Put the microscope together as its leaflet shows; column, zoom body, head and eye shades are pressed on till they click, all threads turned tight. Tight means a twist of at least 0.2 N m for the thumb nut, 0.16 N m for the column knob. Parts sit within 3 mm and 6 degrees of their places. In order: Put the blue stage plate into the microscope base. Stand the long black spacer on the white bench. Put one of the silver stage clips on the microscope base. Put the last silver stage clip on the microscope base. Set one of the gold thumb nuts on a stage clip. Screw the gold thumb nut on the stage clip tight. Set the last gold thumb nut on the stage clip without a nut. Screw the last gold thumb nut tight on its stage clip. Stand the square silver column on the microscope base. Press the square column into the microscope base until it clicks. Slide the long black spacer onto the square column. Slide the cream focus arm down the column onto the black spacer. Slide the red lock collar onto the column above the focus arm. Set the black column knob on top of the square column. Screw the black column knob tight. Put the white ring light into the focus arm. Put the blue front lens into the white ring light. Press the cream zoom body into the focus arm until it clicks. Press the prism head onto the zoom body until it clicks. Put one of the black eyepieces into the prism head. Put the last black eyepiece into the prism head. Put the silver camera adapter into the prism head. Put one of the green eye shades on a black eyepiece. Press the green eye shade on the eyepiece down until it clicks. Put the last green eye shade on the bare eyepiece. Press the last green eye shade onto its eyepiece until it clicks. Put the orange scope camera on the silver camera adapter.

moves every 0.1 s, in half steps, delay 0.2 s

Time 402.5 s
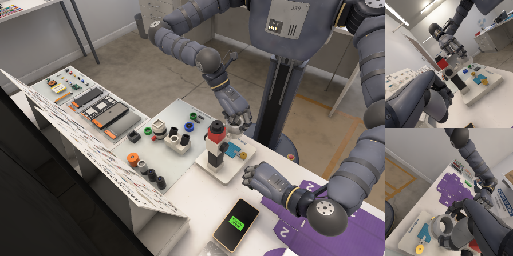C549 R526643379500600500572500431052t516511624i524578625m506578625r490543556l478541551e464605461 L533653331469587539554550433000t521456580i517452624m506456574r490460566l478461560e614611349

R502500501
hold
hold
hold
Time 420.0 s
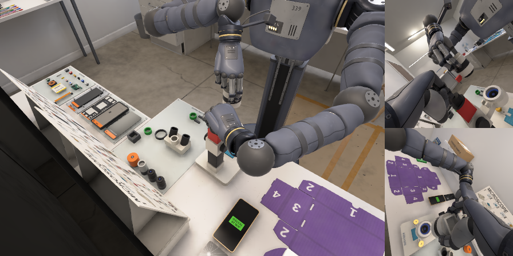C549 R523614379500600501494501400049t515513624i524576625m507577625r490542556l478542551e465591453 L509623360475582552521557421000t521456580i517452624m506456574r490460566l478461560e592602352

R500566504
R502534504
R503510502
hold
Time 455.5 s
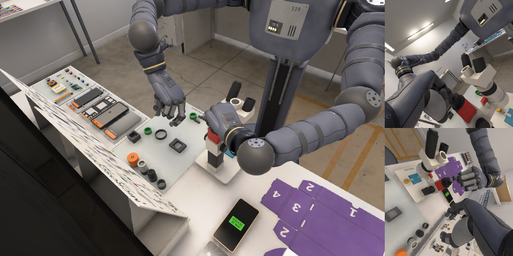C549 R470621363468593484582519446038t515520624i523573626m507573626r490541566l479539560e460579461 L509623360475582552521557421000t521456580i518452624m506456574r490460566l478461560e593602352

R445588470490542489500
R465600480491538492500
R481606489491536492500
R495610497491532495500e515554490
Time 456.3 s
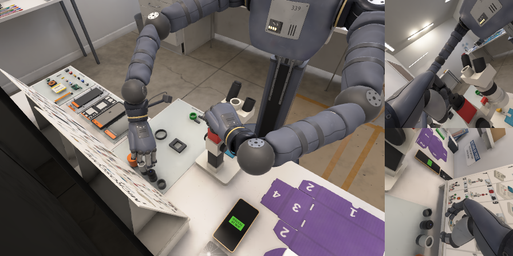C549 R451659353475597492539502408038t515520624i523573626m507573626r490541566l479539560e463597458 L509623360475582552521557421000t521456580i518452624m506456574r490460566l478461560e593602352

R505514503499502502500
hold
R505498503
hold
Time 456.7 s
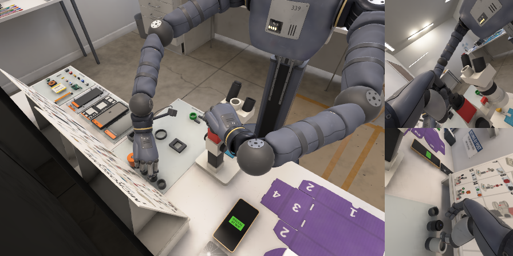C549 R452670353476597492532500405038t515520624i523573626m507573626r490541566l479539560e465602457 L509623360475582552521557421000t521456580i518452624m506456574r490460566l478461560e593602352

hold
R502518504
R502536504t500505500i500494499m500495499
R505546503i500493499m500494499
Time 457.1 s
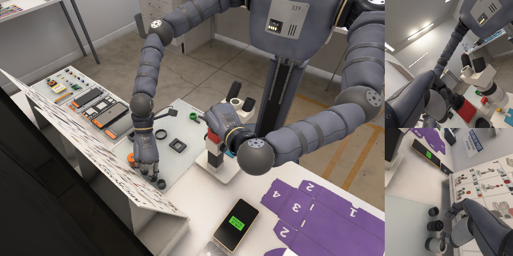C549 R452670353476597492533500405038t515520624i523573626m507573626r490541566l479539560e465602457 L509623360475582552521557421000t521456580i518452624m506456574r490460566l478461560e593602352

R505538503t500505500m500494500
R504524505t500504500i500496500m500495500
Rt500499500i500496500m500495500
Ri500499500m500495500
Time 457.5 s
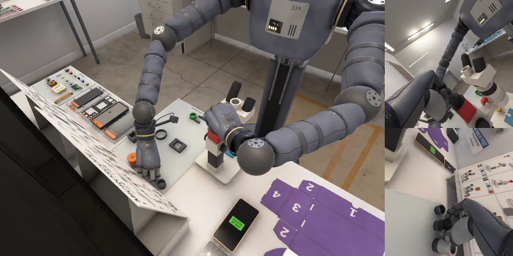C549 R452679353476597492533500405027t515525624i523567625m507567625r490541566l479539560e468607456 L509623360475582552521557421000t521456580i518452624m506456574r490460566l478461560e593602352

Rt500504499m500499499
Rt501512498i500498499m500498499r500500498l500501498
Rt501516497i500495499m500497498r500500497l501500497
Rt501511498i500496499l501500497
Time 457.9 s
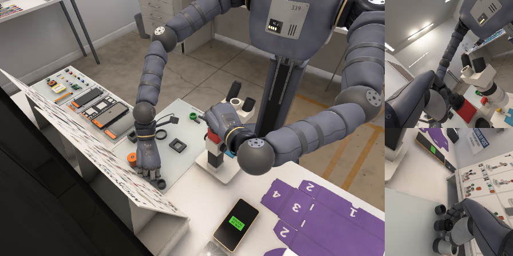C549 R452679353476597492533500405025t515524624i523565625m507564625r490541566l479539560e468607455 L509623360475582552521557421000t521456580i518452624m506456574r490460566l478461560e593602352

Ri499495499r500500497l501501497
Rm499495498r500500497l501500497
Rl500500498
Rt501511497r500500497l500500498
Rl500500498
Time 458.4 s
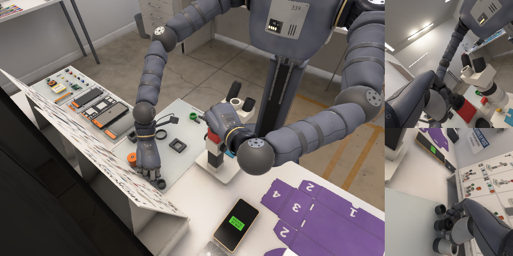C549 R452679353476597492533500405023t515527624i524565625m507565625r490541562l479540555e468607455 L509623360475582552521557421000t521456580i518452624m506456574r490460566l478461560e593602352

Rm500495498r500501497l500501498
R503498502i499494498
Rr500501498l500501499
Rt501512497r500501498l500501499
Rm500495498
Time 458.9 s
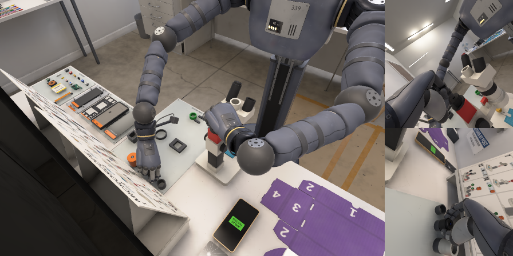C549 R452679353476597492533500405023t515527624i523565625m506565625r490541558l479540552e468607455 L509623360475582552521557421000t521456580i518452624m506456574r490460566l478461560e593602352

Rt501513497r499501499l500501499
R505484503m500494498r499501499
R505458503
R503428502499496502500t501514496e489464496
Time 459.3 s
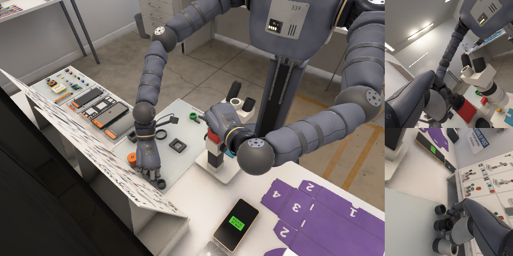C549 R452679353476597492533500405023t515526624i523565625m506565625r490542556l478541551e468607455 L509623360475582552521557421000t521456580i518452624m506456574r490460566l478461560e593602352

R502402504502490504500
R502390504503484506500
R504386505503480506500
R504388505505478507500
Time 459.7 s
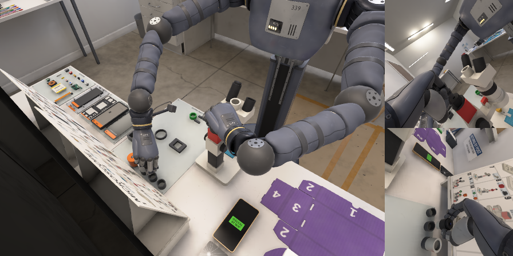C549 R452662353474596491537501407023t515527624i523565625m506565625r489543556l478542551e464600457 L509623360475582552521557421000t521456580i518452624m506456574r490460566l478461560e593602352

R502388504504478509500e499448481
R505388503504476509500e503446479
R509388505504474509500e507450481
R520392509503472511500
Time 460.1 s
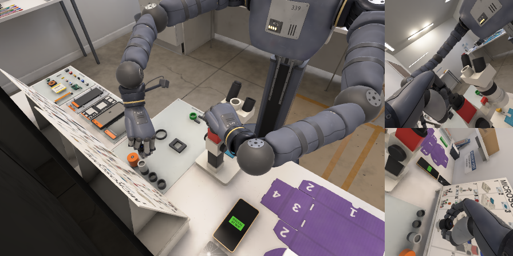C549 R452639353470595489552506415023t515527624i523565625m506565625r489543556l478542551e462589458 L509623360475582552521557421000t521456580i518452624m506456574r490460566l478461560e593602352

R535398516502470513500
R556410523502468513500
R576424528502466513500
R591442535501464514500e500472504
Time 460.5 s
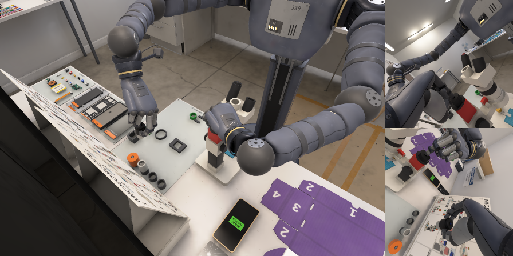C549 R457616355465592483568513428023t515527624i523565625m506565625r489543556l478542551e461578458 L509623360475582552521557421000t521456580i518452624m506456574r490460566l478461560e593602352

R599458537501464514500e501474503
R605472538501464514500e502480501
R607482539499464513500
R607484539497464512500
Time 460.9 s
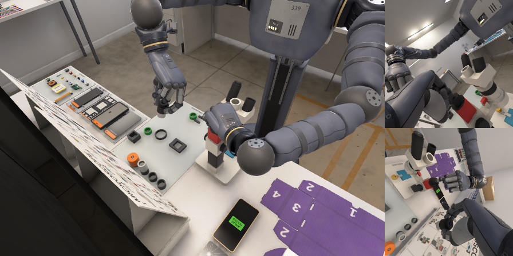C549 R476604362461588473583521448023t515527624i523565625m506565625r489543556l478542551e460571462 L509623360475582552521557421000t521456580i518452624m506456574r490460566l478461560e593602352

R607484539497466512500
R607484539496468511500
R607484539494468510500e508482486
R607484539495470509500e512478479
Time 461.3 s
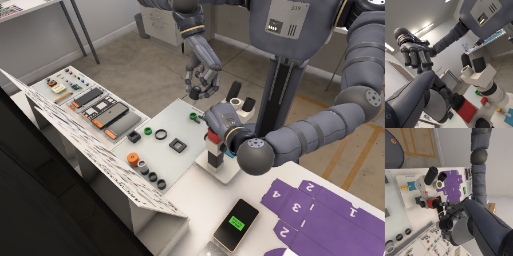C549 R498600370460583461591529470023t515527624i523565625m506565625r489543556l478542551e460569463 L509623360475582552521557421000t521456580i518452624m506456574r490460566l478461560e593602352

R607484539497474510500
R607488539496476507500t501513497i499493498
R608494537496478507500
R599512532496480507500
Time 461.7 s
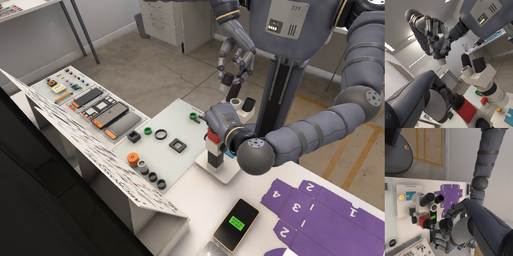C549 R520596378464579450593535488023t515527624i523565625m506565625r489543556l478542551e462564460 L509623360475582552521557421000t521456580i518452624m506456574r490460566l478461560e593602352

R587540525494480506500
R557558513496484502500
R520560498499490502500e503532483
R497546494
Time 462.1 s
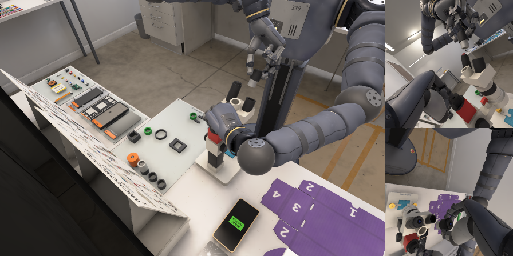C549 R540601384468575442592539500023t515527624i523565625m506565625r489543556l478542551e467561452 L509623360475582552521557421000t521456580i518452624m506456574r490460566l478461560e593602352

R495524497
hold
hold
hold
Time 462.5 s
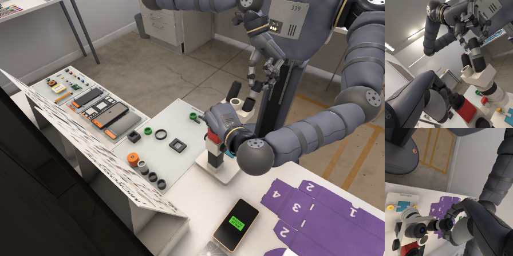C549 R540609383469575441592540503023t515527624i523565625m506565625r489543556l478542551e467566449 L509623360475582552521557421000t521456580i518452624m506456574r490460566l478461560e593602352

hold
hold
hold
hold
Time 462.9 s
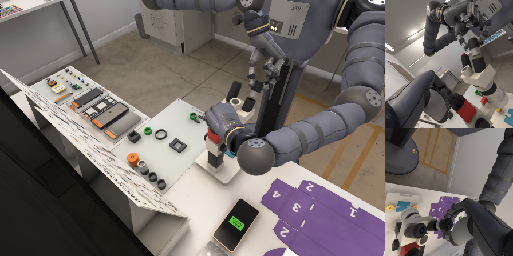C549 R540608383469575441592540503023t515527624i523565625m506565625r489543556l478542551e467566449 L509623360475582552521557421000t521456580i518452624m506456574r490460566l478461560e593602352

R500504500
R497510498501500498500
R495512497
R497512498
R497512498
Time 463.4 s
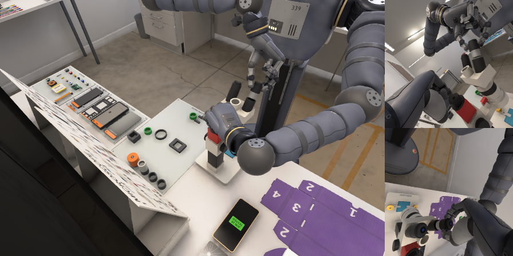C549 R539610382470575441592539503023t515527624i523565625m506565625r489543556l478542551e467567450 L509623360475582552521557421000t521456580i518452624m506456574r490460566l478461560e593602352

R498512499
R500508500
hold
hold
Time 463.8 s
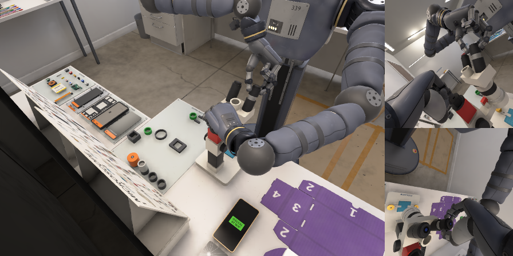C549 R538612381470575442592539503023t515527624i523565625m506565625r489543556l478542551e466568450 L509623360475582552521557421000t521456580i518452624m506456574r490460566l478461560e593602352

hold
hold
R498510499
R494518494t500510498i499494499m500495499
R495516497t500503500i500498500m500498500
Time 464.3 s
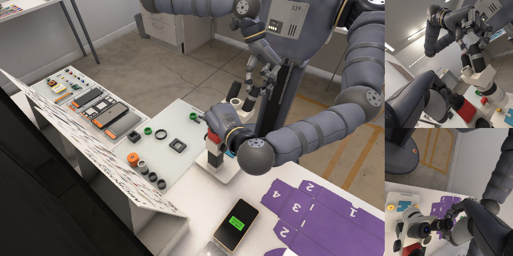C549 R538612381470575441592539503023t515527624i523565625m506565625r489543556l478542551e466569450 L509623360475582552521557421000t521456580i518452624m506456574r490460566l478461560e593602352

Rt500499500i500501500m500501500
Rt500498500i500502500m500502500
Rt500497500i500503500m500503500
Rt500496500i500504500m500504500
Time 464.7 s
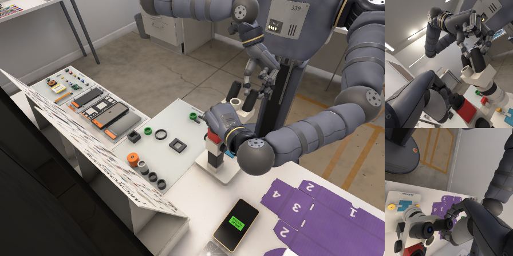C549 R537614380470575441592539503026t515525625i524566625m506566626r489543556l478542551e466570450 L509623360475582552521557421000t521456580i518452624m506456574r490460566l478461560e593602352

R502502501
Rm500504500r500499504l500499504
Ri500502500l500499503
Rr500498507l501498506
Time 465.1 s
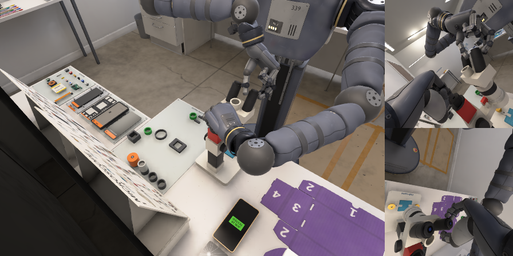C549 R537614380470575441592539503033t515522624i524570625m506570626r489543556l478542551e466570450 L509623360475582552521557421000t521456580i518452624m506456574r490460566l478461560e593602352

Rr500500504l501500503
Rr500500504l500500503
Rl500500502
Rr500500502
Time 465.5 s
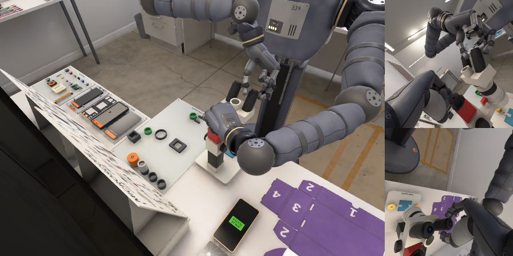C549 R537615380470575441592539503036t515521624i524572625m506572626r490541563l478540556e466570450 L509623360475582552521557421000t521456580i518452624m506456574r490460566l478461560e593602352

hold
R504496505t500499500i500501500m500501500r500499501l501500501
R514476513
R518452520r500499501
R499442518501506498500l500499501
R469446510504512498500
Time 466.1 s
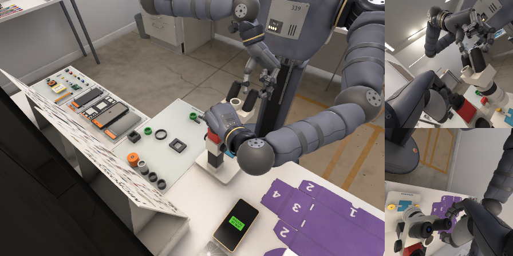C549 R538612381470575441592539503037t515521624i524573625m506573626r490540565l479540559e466569450 L509623360475582552521557421000t521456580i518452624m506456574r490460566l478461560e593602352

R431468495505516496500e481494540
R403492483504520493500
R390508478504522493500
R390514478505524491500
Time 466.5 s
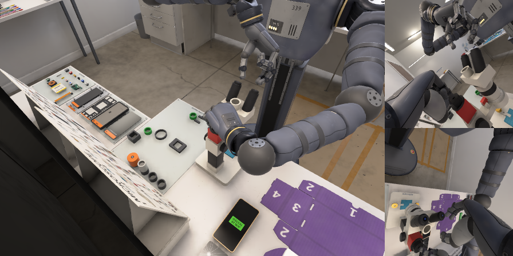C549 R532602382467577445593537497038t515520624i524573625m506573626r490540566l478539560e464564455 L509623360475582552521557421000t521456580i518452624m506456574r490460566l478461560e593602352

R393516477505528491500
R396516476505530491500
R396516476506532490500e494514515
R394516475505536487500
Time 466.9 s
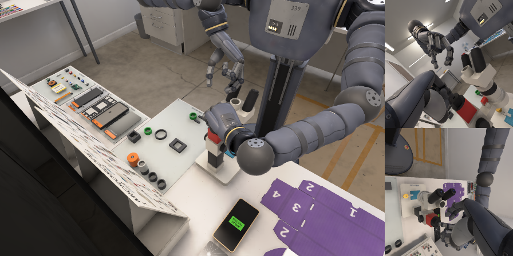C549 R508604377463581454593532482038t515520624i524573625m506573626r490540566l478539560e459569465 L509623360475582552521557421000t521456580i518452624m506456574r490460566l478461560e593602352

R392516474503538488500
R393518477503538488500
R393516477501538487500
R396518476502540485500
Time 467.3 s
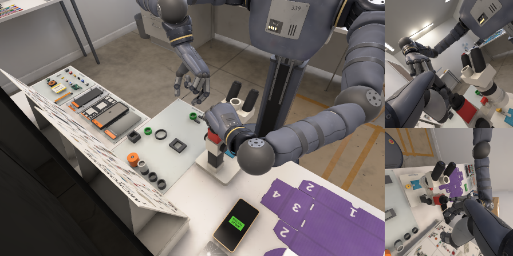C549 R485608371461586468588524459038t515520624i524573625m506573626r490540566l478539560e458572469 L509623360475582552521557421000t521456580i518452624m506456574r490460566l478461560e593602352

R398526477501540487500e506512474
R400538477499538486500e508518470
R410554480496536486500e507526467
R422572482495536488500
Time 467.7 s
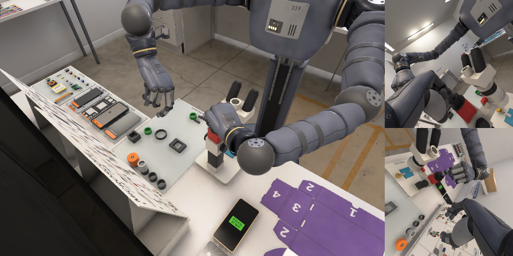C549 R462612366464591481575516436038t515520624i524573625m506573626r490540566l478539560e458575467 L509623360475582552521557421000t521456580i518452624m506456574r490460566l478461560e593601352

R444588488496532491500
R466602494496530491500
R485610498496528491500
R497612501495526493500e509550489
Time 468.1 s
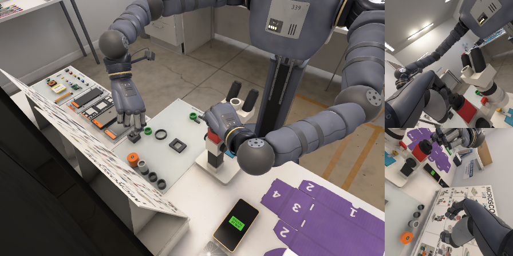C549 R445627361469594488557509419038t515520624i524573625m506573626r490540566l478539560e459582465 L509623360475582552521557421000t521456580i518452624m506456574r490460566l478461560e593601352

R503612502495522493500
R503610502495520493500
R503600502496516495500
R503582502497512498500
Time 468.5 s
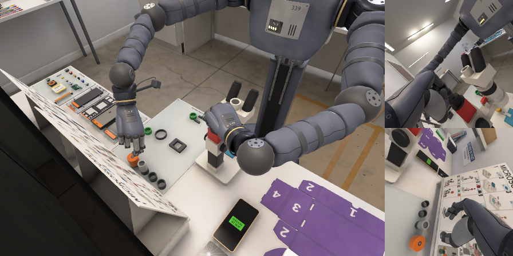C549 R443650361474596491541503409038t515520624i524573625m506573626r490540566l478539560e459592465 L509623360475582552521557421000t521456580i518452624m506456574r490460566l478461560e593602352

R503546502498508499500
R505516503
R505500503
hold
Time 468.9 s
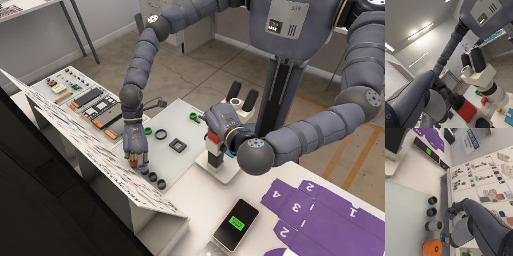C549 R443667361476597492532500405038t515520624i524573625m506573626r490540566l478539560e462601464 L509623360475582552521557421000t521456580i518452624m506456574r490460566l478461560e593602352

hold
hold
R504516505
R504534505t500505500i500496500m500495500
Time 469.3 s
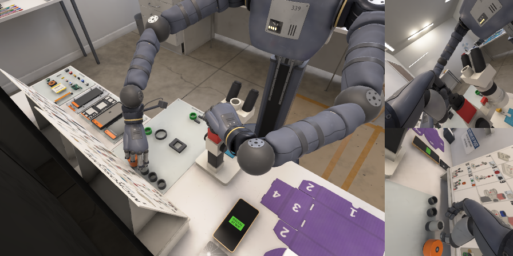C549 R443667361476597492532500405038t515520624i524573625m506573626r490540566l478539560e462601464 L509623360475582552521557421000t521456580i518452624m506456574r490460566l478461560e593602352

R505542503i500495500m500494500e517522475
R503534502t500505500i500495500m500494500
R502520504t500501500i500495500m500494500
R504508505t500499500i500495500m500494500
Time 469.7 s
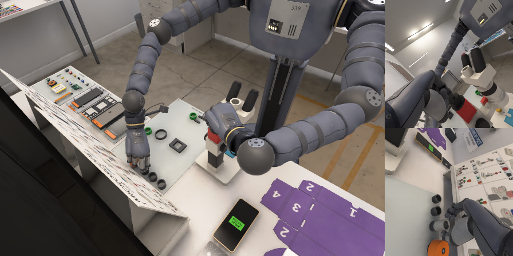C549 R443674361476597492532500405029t515524624i524569625m506568626r490540566l478539560e463604463 L509623360475582552521557421000t521456580i518452624m506456574r490460566l478461560e593602352

Ri500495500m500499499
Ri500495500
Rt501503500i500499500m500498500
Rt501509498i499498499m500494499r500500499l501500499
